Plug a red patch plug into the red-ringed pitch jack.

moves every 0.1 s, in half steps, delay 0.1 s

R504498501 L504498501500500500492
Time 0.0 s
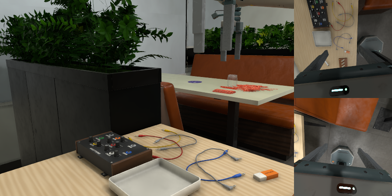C512 R595520537500600500571500570128e672443573 L539505408500600500571500571128e577454481

L498506500506506499500e497486493
L491520502516514500491e489462475
L481536502529528498500e476440450
L477548503541540501491e465418419
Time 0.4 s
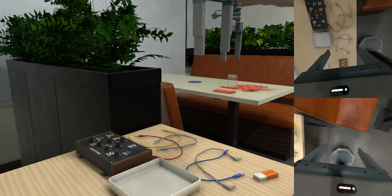C512 R595520537500600500571500570128e672443573 L538507408501600505574496567111e576451480

L472554504548552504500e455424398
R502498498 L472556504553558510492
L472554506554562516500e447462380
L472552506552564524492e453458371
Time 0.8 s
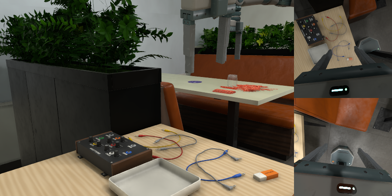C512 R595520537500600500571500570128e672443573 L533516409505595530589483541094e570440465

L472550506548564531500e460464374
L474550505545562539493
L476550505540562544500
L476550505534560549492
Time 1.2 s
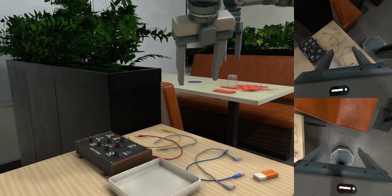C512 R595520537500600500571500570128e672443573 L528526410505583555600495499079e561434441

L474550505529560554500
L474548505526558559493
L476548505521556562500
L477546503518552565493
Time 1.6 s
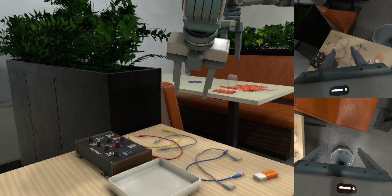C512 R595520537500600500571500570128e672443573 L524534411502575567591527468064e557438429

L479546504514550569500
L479546504509548572493
L479546504502546574500
L478546505498544575493
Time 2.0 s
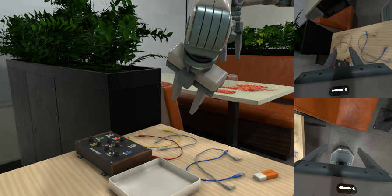C512 R595520537500600500571500570128e672443573 L520541411495569572567556451050e555441423

L479546504491542576500
L479544504487538577493
L481544504483536576500
L481544504479532577493
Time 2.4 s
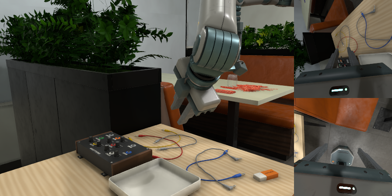C512 R595520537500600500571500570128e672443573 L516549412482567572526574438036e554444420

L481544504473530576500
L481544504467526577493
L483542504461524573500
L483544504455520572495
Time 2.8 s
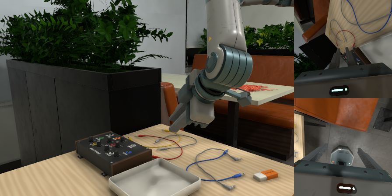C512 R595520537500600500571500570128e672443573 L512557413463566566480563425022e553449423

L483544504450516569500
L483546504446512568500
L480548506443506563500
L480552506442502557500
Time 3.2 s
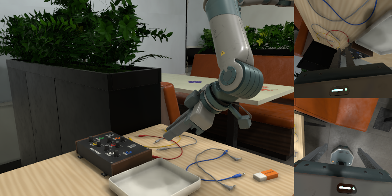C512 R595520537500600500571500570128e672443573 L509565414443564551456529415017e553456434

L480554506453498545500e519598609
L482554506469496528500e518596586
L487544505484496515500e514576550
L491528502e507540524
